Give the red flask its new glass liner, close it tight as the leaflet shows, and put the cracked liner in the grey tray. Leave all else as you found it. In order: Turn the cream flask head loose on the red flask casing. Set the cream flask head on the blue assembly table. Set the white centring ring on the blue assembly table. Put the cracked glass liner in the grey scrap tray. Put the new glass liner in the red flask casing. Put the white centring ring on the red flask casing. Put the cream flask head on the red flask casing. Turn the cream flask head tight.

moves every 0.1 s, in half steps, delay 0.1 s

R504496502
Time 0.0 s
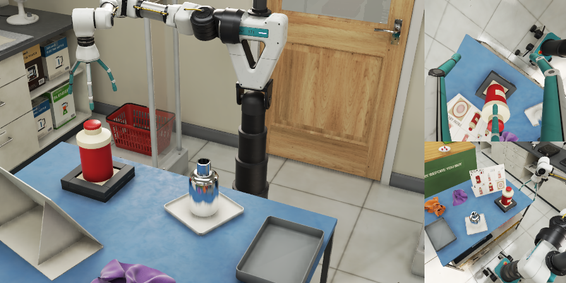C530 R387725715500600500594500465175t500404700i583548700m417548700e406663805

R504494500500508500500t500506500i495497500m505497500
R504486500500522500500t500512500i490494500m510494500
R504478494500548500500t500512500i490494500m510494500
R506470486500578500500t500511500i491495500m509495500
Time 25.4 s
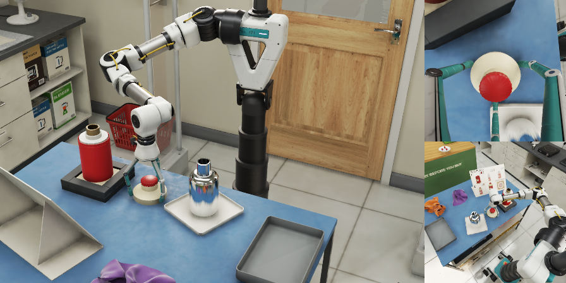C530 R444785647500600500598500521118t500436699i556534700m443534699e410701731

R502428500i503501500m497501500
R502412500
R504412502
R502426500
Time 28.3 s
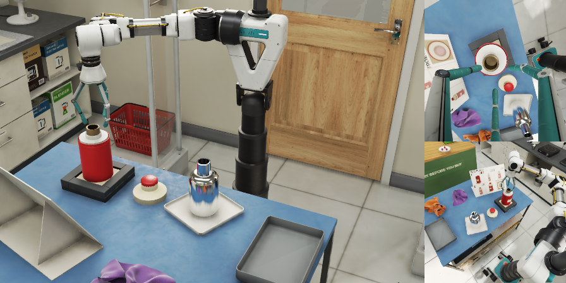C530 R401723664501600500598499520072t500457699i537521700m463521699e399672753

hold
hold
hold
hold
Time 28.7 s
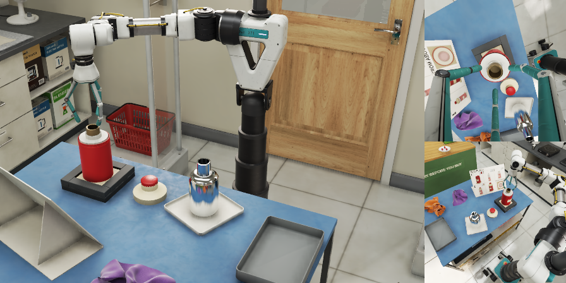C530 R396723666500600500598500520072t500457699i537521700m463521699e399672755

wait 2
R504508500t500501500i498499500m502499500
R504524500t500511499i487492498m513492498
R502548502t500502500i498499500m502499500
R502564502t500499500
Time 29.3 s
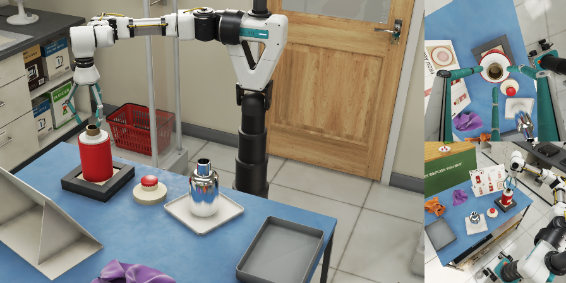C530 R396725666500600500598500520056t500464699i529517699m471517698e399673755

R502562502
R504548502
R504528502
hold
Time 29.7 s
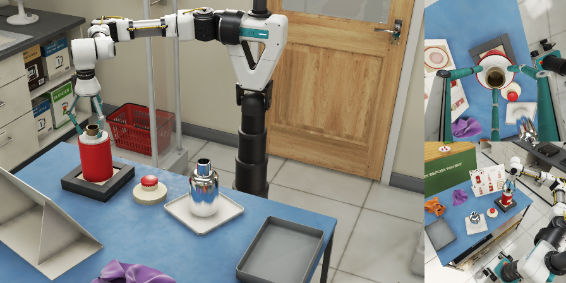C530 R396735666500600500598500520067t500460699i534520700m466520699e399676757

hold
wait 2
Rt500505500i496497500m504498500
Rt500510500
Rt500505500i496497500m504498500
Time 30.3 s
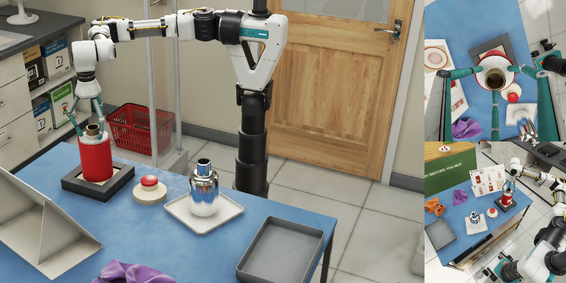C530 R396736666500600500598500520065t500461699i533519700m466519699e399676757

Rt500504500i495498500m504497500
R502496500500498500500i496498500m504497500
Rt500517496i479488494m520488494
Rt500533489i460477483m540477484
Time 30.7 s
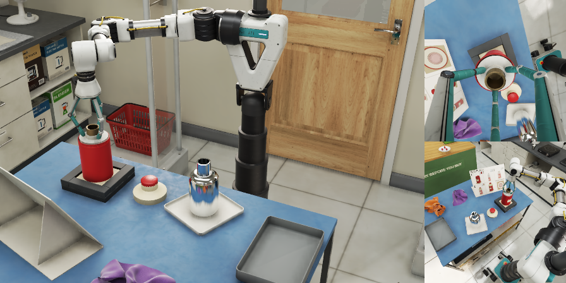C530 R396736666500600500598500521053t500468699i529516700m471517700e399676757

R504494502t500538486i453473478m547474478
R504482502t500531490i460477483m541477483
R504462502500502502500t500526492i464478485m536479486e500488496
R504432502t500524493i466480487m534480487e500478492
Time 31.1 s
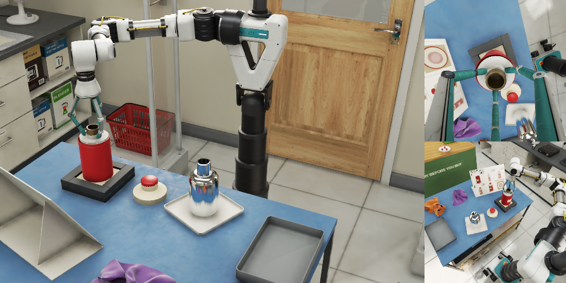C530 R396736666500600500598500521048t500472698i527516699m472517699e399676757

R502408506500502500500t500523494i468481488m532481488e500472492
R492412522t500522494i469482489m531482489e498474510
R478432546t500521494i470482489
R460460576i470483489m530483489
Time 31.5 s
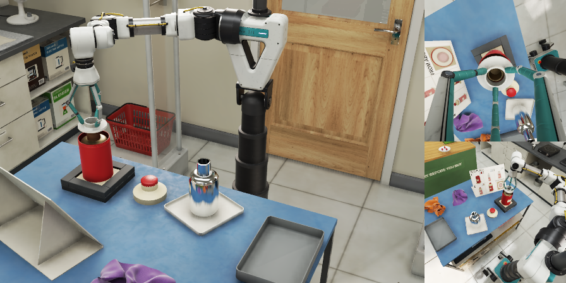C530 R395723667500600500598500520049t500472698i527516699m472517699e398672756

R446480598
R438492612t500521495
R436498616i469482489m531482489
R436502616
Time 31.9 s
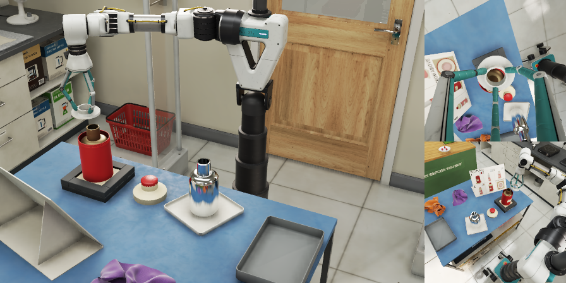C530 R387719681500600500598500520049t500472698i527516699m472517699e398671770

R438512614i470484490m530484490
R442534606
R450562592t500519495i472485490m528485490
R466592566i473485491m527485491
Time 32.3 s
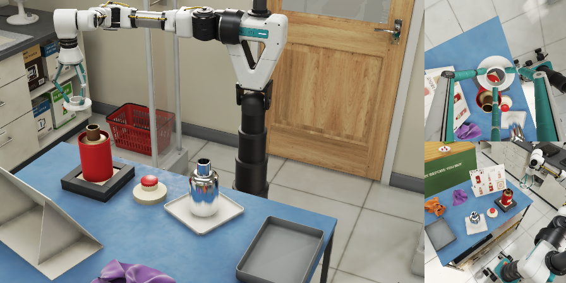C530 R375721700500600500598500520049t500471698i527516699m472517699e400670787

R480612542t500518495
R492624522t500519495i472485490m529485490
R498628510
R502630504500500502500
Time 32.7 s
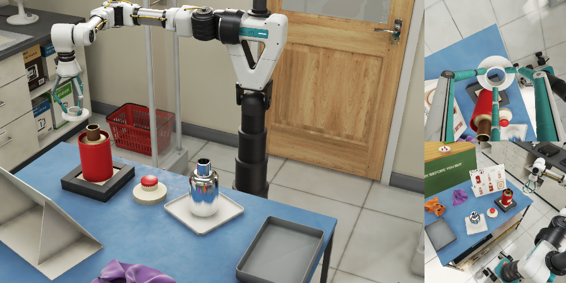C530 R370739709501600500598499520049t500471698i527516699m472516699e403670795

R504630502i471484490m529484490
R504630502
R504628502
R502616502
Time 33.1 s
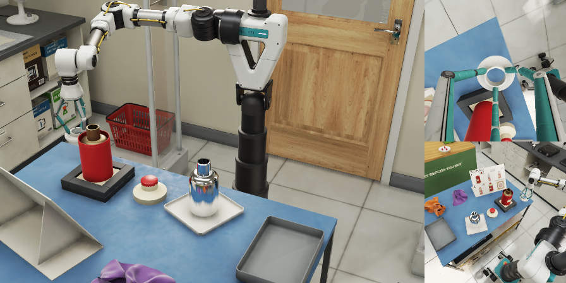C530 R370762710500600501598500520049t500471698i527516699m472516699e402672794

R502598502
R504570502
R504544500
R504522502
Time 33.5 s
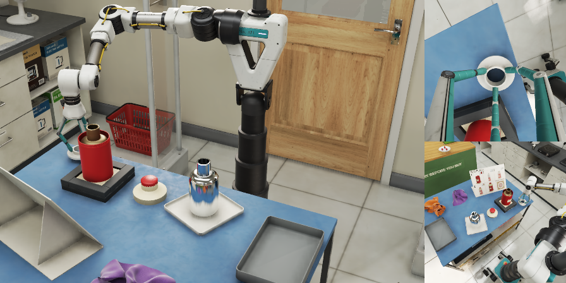C530 R370780710500600501598500520049t500471698i527516699m472516699e401675790

hold
hold
hold
Rt500514496i478489493m522489493
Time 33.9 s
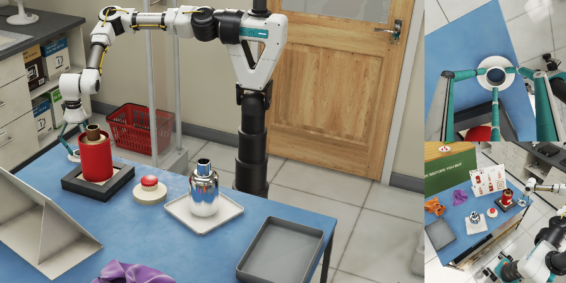C530 R370784710500600500598500520049t500471698i527516699m472517699e401676790

Rt500505499i492496498m508496498
Rt500499500i501500500m499500500
R502494500t500499500i501500500m499500500
R502480500t500498500i501501500m499501500
R502458500t500498500i501501500m499501500
R504424500t500494500i505503500m495503500
R504394502t500494501m496502500
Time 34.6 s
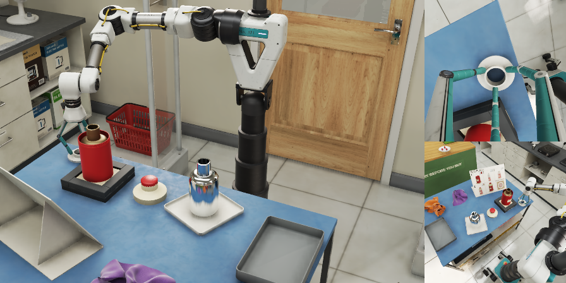C530 R370781710500600500598500520055t500468698i530517699m470518699e401675790

R504370502t500495501
R504362502
R504358500
R506358498
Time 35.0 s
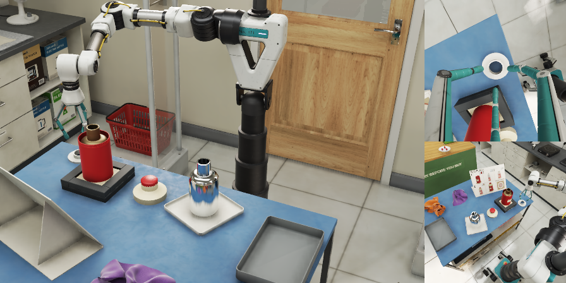C530 R370762710499600500598501520065t500461699i534520699m466520699e402671795

R508360492
R516362480t500499500
R530376456
R544394432
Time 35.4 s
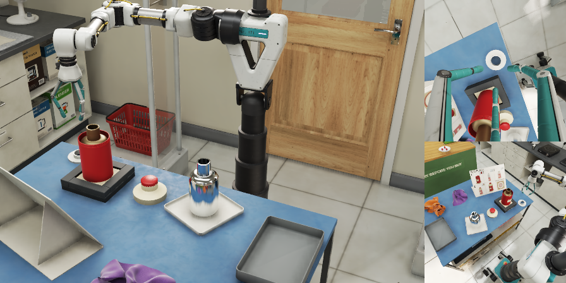C530 R371738708499600500598501520066t500461699i534520699m466520699e403670795

R558424408
R566450394
R572474386
R574488384
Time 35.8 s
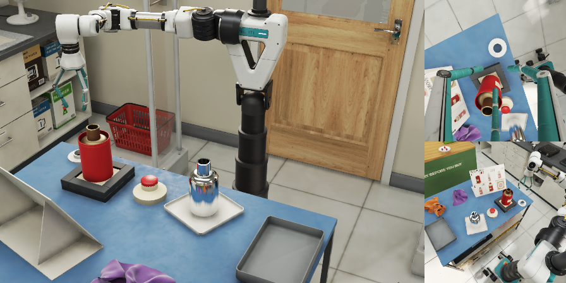C530 R379724694500600500598500520066t500461699i534520699m466520699e399672782

R574494384
R570496388e498480406
R556498410
R540496438
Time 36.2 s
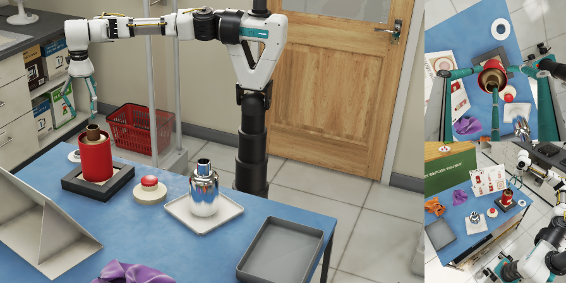C530 R391723674500600501598500520066t500461699i534520699m466520699e398675762

R526498468
hold
hold
hold
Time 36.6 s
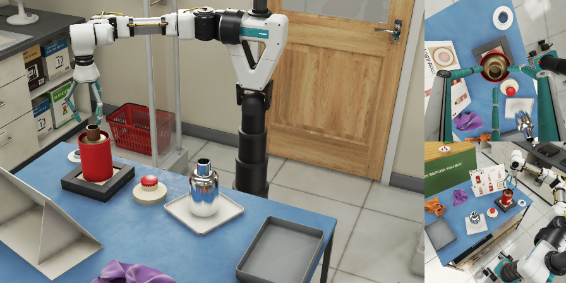C530 R396722666500600501598500520066t500461699i534520699m466520699e399672755

hold
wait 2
R502506502t500501500i499499500m500499500
R502520502t500512498i485491497m515491497
R502540502t500502500i498499500m501499500
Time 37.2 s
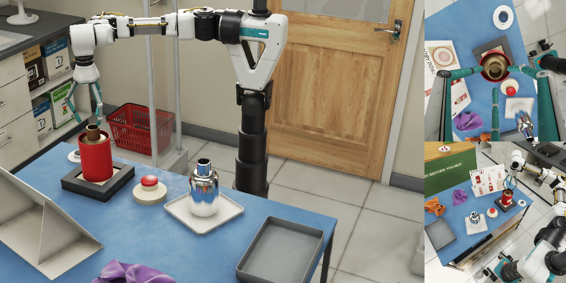C530 R396723666500600500598500520064t500461699i533519699m467519699e399672755

R502554502t500509498i489494498m511494498
R502554502t500496501i506503502m494503502
R504542502
R504522502m493504502
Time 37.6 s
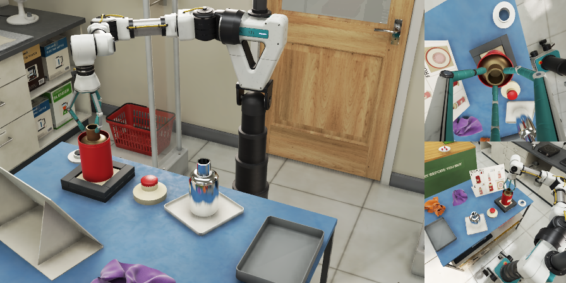C530 R396732666500600501598500520051t500467699i527516699m472516699e399674756

R504508502m498502500
hold
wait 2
Rt500505500i495497500m505497500
Rt500510500m509495500
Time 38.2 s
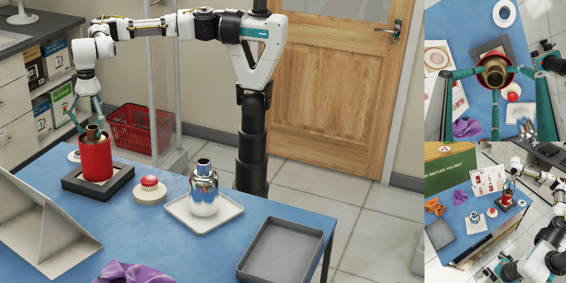C530 R396734666500600500598500520059t500464699i531518700m469518699e399675757

Rt500505500i495497500m504497500
R502496500500498500500t500504500i495497500m504497500
Rt500507498i489494497m510494497
Rt500524493i471483489m530483489
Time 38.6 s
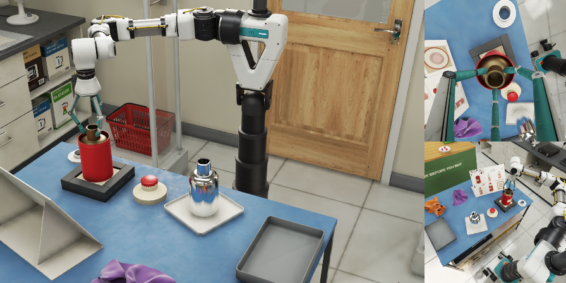C530 R396734666500600500598500520045t500472699i525514700m475515700e399675757

Rt500536486i456475478m545474478
R504494502t500532488i459476480m542476480
R504484502t500528490i463479483m537478483
R504466502498502500500t500525492i466479485m535479485
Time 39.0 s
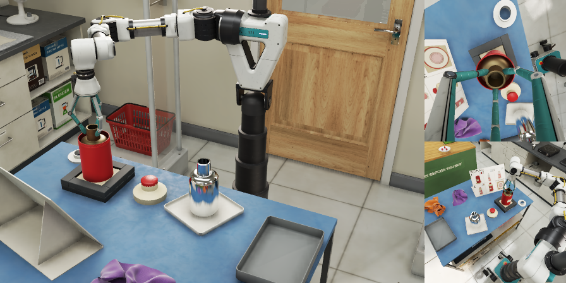C530 R396735666500600501598500521038t500476698i522513699m477514699e399675757

R504438502t500524493i467480486m534479486
R504410502t500523493i468481487m533480487
R506388502i469481487m532481487
R504378500t500522493i470482487m531481487
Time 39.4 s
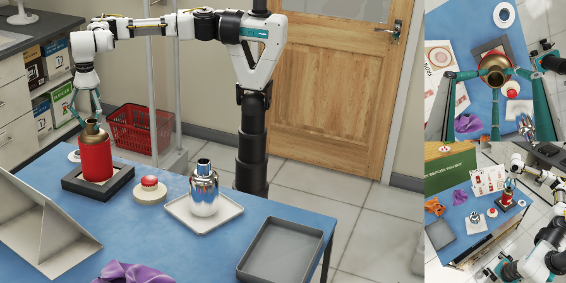C530 R396727666500600500598500520038t500476698i522513699m477514699e399673756

R504374500t500521494m530482488
R504374502i470482488m531482488e506434480
R506378502e508418486
R504386502e510416490
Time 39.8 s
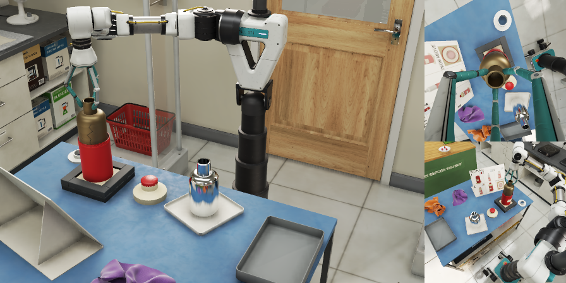C530 R396706666500600500598500520039t500475698i522513699m477514699e399667752

R504408504e510434492
R504434502e508454492
R504462502t500521494i471483488m530483488e506470500
hold
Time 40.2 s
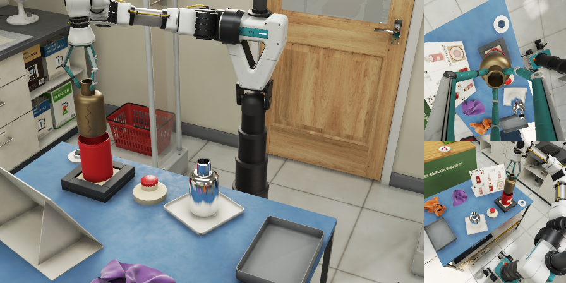C530 R396690666500600500598500520039t500475698i522513699m477514699e401654750

hold
hold
hold
B500501500
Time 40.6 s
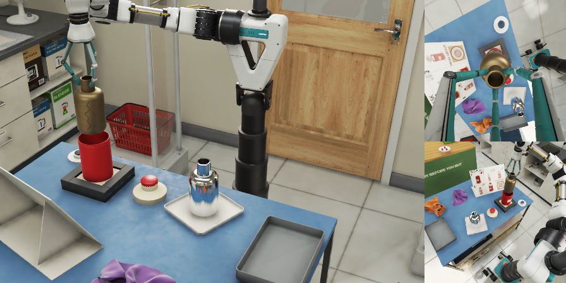C530 R396689666500600500598500520039t500475698i522513699m477514699e401652751

B502507500
B507520500
B511534499
R520490490502500502500 B515546499
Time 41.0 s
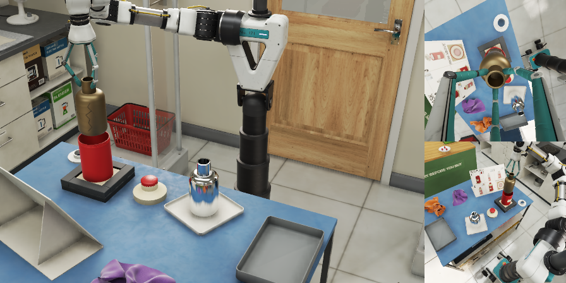C530 R398689664501600499598499520039t500475698i522513699m477514699e404652748

R524488492 B517553499
B518556499
B518554499
B517549499
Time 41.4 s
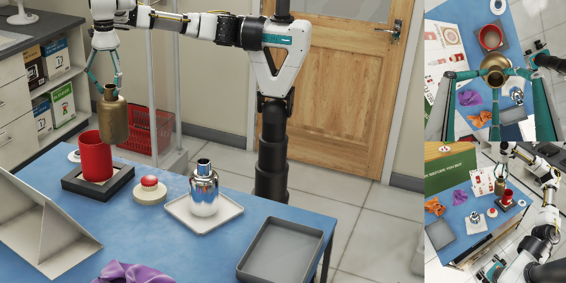C530 R421688647500600500598500520039t500475698i522513699m477514699e423651733

B514540499
B510528500
B505515500
hold
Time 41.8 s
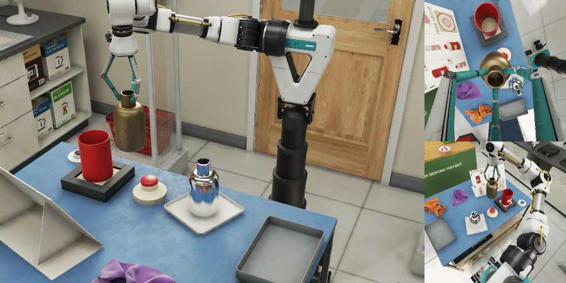C530 R434688636500600501598500519039t500475698i522513699m477514699e437652722

hold
hold
hold
hold
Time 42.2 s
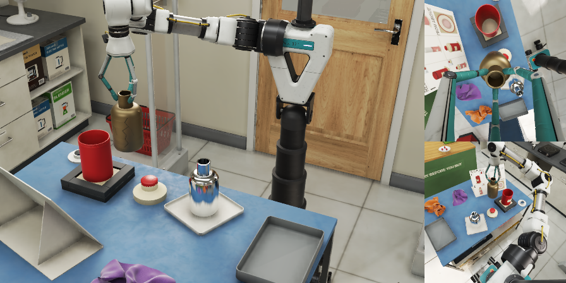C530 R431689638501600500598499519039t500475698i522513699m477514699e438652722

hold
hold
hold
hold
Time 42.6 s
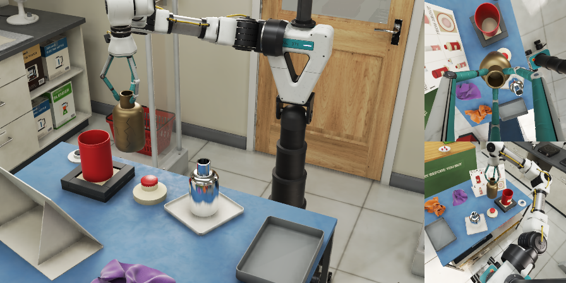C530 R433689637500600500598500519039t500475698i522513699m477514699e439652721

hold
R518496496e502492502 B500500500
R538496486e504486496
R572494470e508480480
